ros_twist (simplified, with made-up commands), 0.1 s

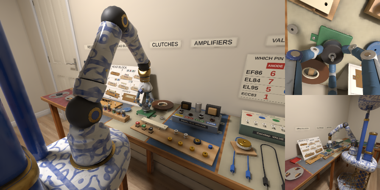R 506 64 853, 0 0 -100, 19 98 0, 46, tips 0 -32 146, 27 15 146, -27 15 146. Base. Camera -157 -395 1220, 76 55 -35, 57 -82 -4

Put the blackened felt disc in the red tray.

twist: {linear: {x: -0.001, y: 0.003, z: 0.133}, angular: {x: 0.00, y: 0.00, z: 0.00}}
gripper: {position: 0.031}
thumb: {thumb_x: 0.000, thumb_y: 0.000, thumb_z: 0.000}
index: {index_x: 0.000, index_y: 0.000, index_z: 0.000}
middle: {middle_x: 0.000, middle_y: 0.000, middle_z: 0.000}
cmd_vel: {linear: {x: 0.000, y: 0.000}, angular: {z: 0.00}}
